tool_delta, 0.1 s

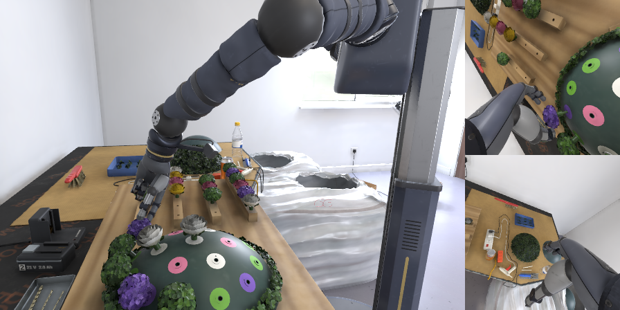R 160 -133 1440, 0 100 0, -93 0 37, 96, tips 15 -12 123, 21 106 124, 4 106 125, -13 107 122, -28 104 102. L -194 295 624, -33 80 -50, 15 -48 -86, 60, tips 15 -8 125, 24 -83 126, 6 -83 126, -10 -41 59, -22 -40 53. Base. Camera 471, 0 24 97, 100 -1 0

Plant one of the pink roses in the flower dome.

R500500500 L506471473500503489508t501502500i500495500m500495500r500501505l500501503 B500500500
